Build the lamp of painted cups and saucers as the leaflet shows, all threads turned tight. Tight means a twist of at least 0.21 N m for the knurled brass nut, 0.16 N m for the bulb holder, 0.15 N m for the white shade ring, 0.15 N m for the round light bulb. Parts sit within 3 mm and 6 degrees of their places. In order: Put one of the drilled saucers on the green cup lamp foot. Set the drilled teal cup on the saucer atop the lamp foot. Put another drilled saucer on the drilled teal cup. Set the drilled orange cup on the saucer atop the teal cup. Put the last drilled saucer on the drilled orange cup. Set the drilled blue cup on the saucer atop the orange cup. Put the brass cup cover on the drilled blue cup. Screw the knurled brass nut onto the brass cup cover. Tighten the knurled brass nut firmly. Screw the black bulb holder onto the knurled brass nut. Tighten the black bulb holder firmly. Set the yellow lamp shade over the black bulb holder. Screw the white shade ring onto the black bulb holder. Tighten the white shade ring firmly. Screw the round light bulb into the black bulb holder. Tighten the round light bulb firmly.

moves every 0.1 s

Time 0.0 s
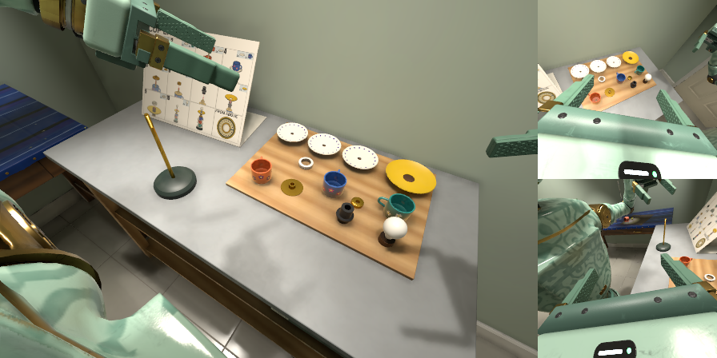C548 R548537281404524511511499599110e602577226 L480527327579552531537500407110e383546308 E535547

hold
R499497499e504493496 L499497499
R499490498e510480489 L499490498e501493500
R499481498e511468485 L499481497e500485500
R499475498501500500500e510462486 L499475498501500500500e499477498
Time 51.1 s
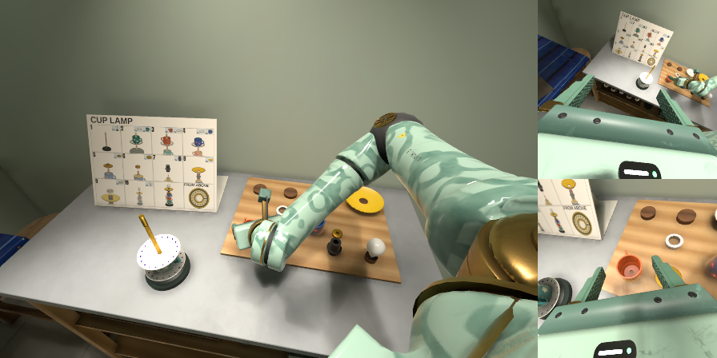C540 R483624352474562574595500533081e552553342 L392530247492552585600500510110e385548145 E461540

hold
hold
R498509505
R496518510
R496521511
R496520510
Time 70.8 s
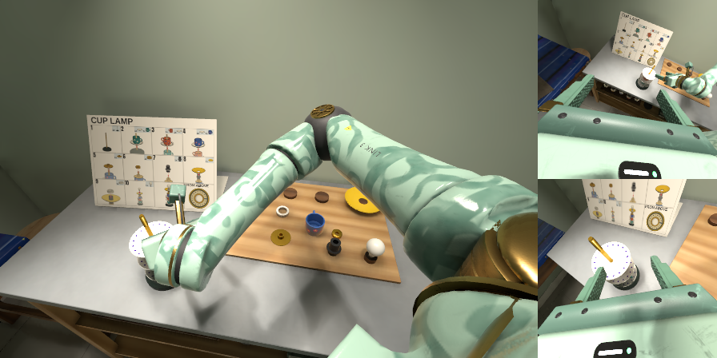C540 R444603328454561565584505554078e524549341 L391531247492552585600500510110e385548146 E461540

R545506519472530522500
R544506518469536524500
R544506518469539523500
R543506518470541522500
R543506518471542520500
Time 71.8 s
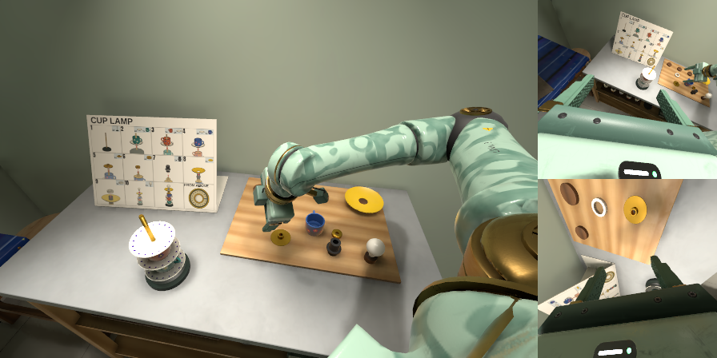C540 R494609349476591535505537407078e579547335 L391531247492552585600500510110e385548146 E461540

R543505518478549509500
R543504518480550506500
R543505517482550504500
R542508516483551503500
R540513516484552501500
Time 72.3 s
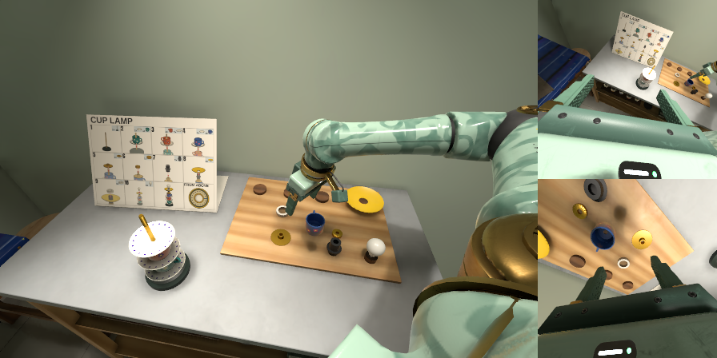C540 R518613359489598515420500440078e591543327 L392530247492552585600500510110e385548146 E461540

R533524513486552498500
R524532508488550496500
R513531504492537496500
R505524501496522498500
R501512499498510499500
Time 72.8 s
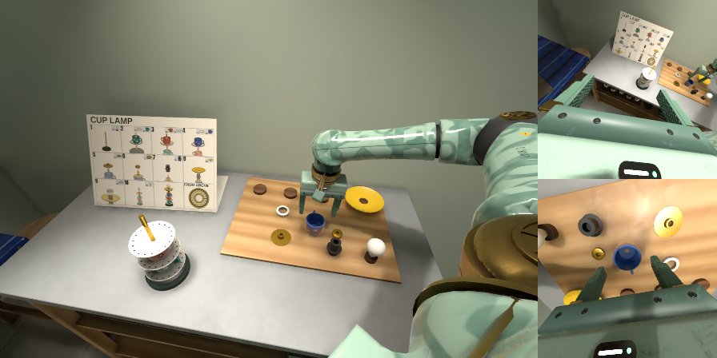C540 R529627363500600500401500514078e588547329 L392530247492552585600500510110e385548145 E461540

R501503499
hold
hold
R499507499501501500500
R498515499501502500500
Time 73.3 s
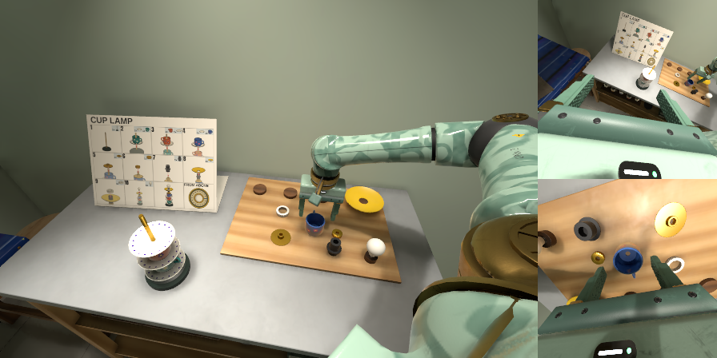C540 R529631363501600500402501517078e588547329 L392530247492552585600500510110e385548146 E461540

R498517500e494501504
R499515500500501500500e494501504
R500511500
R501508499
R500503500
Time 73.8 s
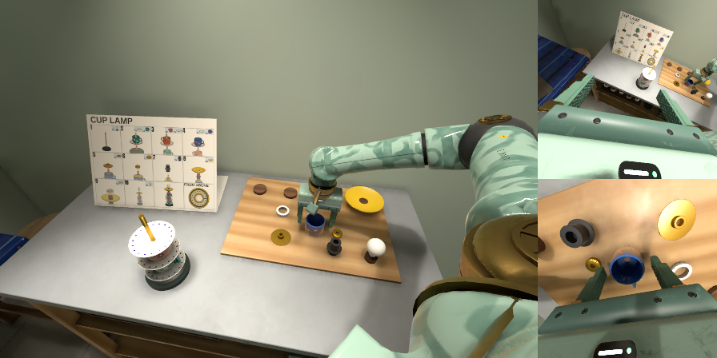C540 R529637363501600500402501519078e585549331 L392530247492552585600500510110e385547145 E461540

R500501500
hold
R500500500500500500460
R500499500500500500460
R500499499500500500460
R500499499500500500490
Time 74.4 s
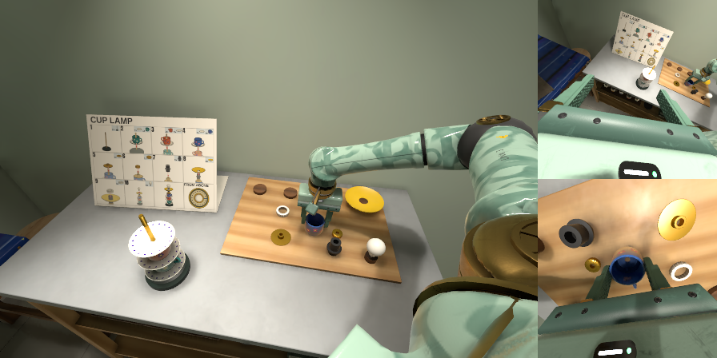C540 R529637363501600500402501519055e585549331 L392530247492552585600500510110e385547145 E461540

R500500500500500500490
R500500500500500500490
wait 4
R500499500500478500500
R500499500500455500500
R501499500500448500500
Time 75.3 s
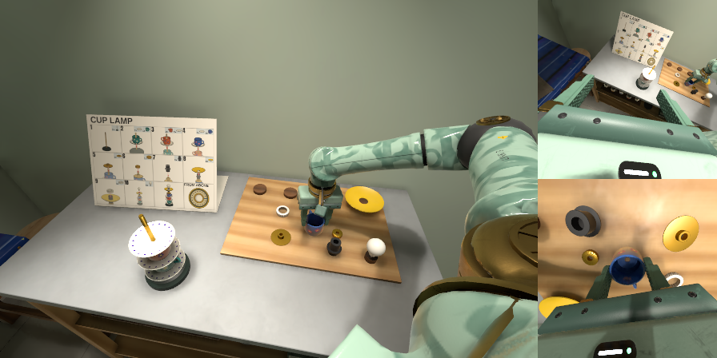C540 R529637363501600499401501485055e585549331 L392530247492552585600500510110e385547145 E461540

R501499500500448500500
R500500499500448500500
R500500500500448500500
R500499500500448500500
R501499500500448500500
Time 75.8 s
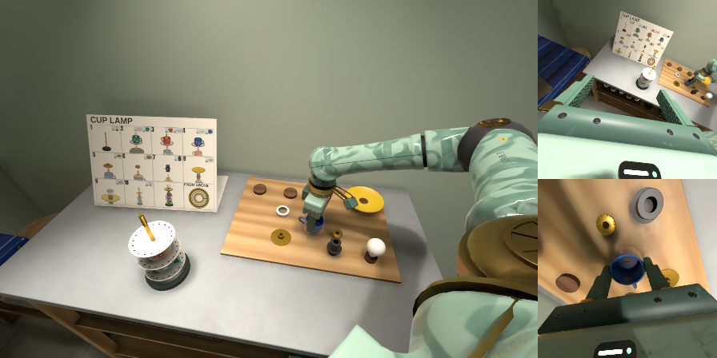C540 R529637363501600499459499409055e585550330 L392530247492552585600500510110e385547145 E461540

R500499500500448500500
R500500499500448500500e500498500
R500500500501448501500
R500499500501448501500
R501499500500448500500
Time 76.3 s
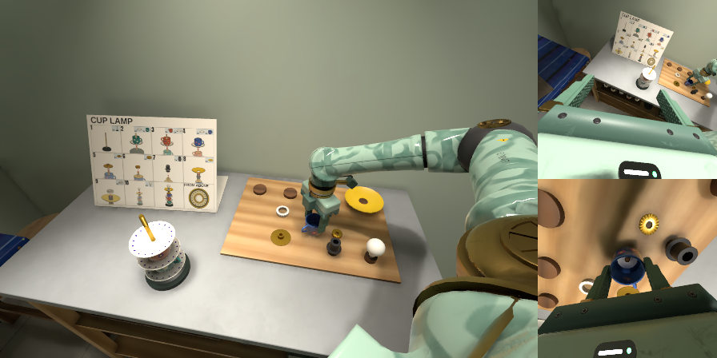C540 R529637363500600500555500416055e585550330 L391531247492552585600500510110e385548146 E461540

R501500500500448499500
R500500500500448500500
R499499499500451501500
R500499499500470500500
R500499500501490500517
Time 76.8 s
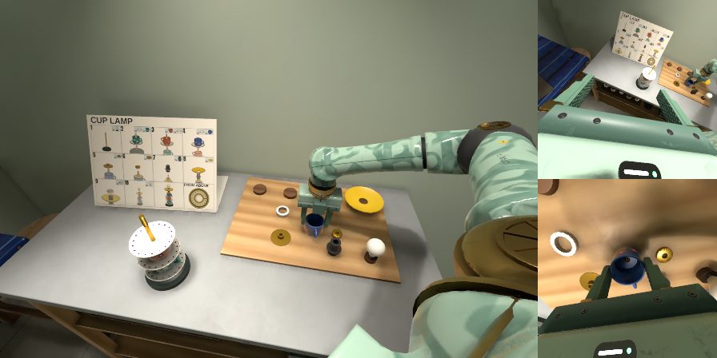C540 R529638363501600499599499487055e585551330 L391531247492552585600500510110e385548146 E461540

hold
hold
hold
R501500500501500500500
R501500501508500499500
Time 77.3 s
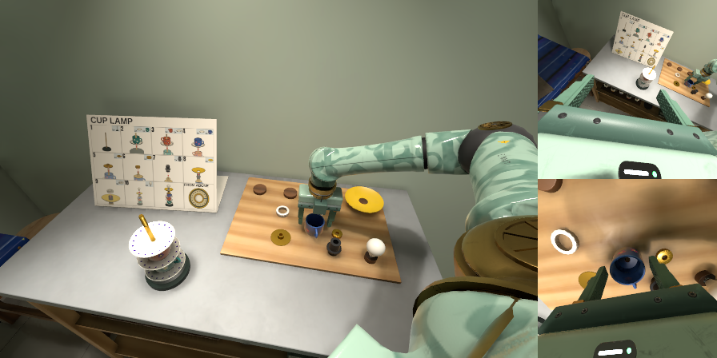C540 R529638363501600502599499488072e586551330 L391531247492552585600500510110e385548145 E461540

R501500501515500498500
R501499501518500497500
R500499501519500497500
R500499502520500498500
R501499502519500498500
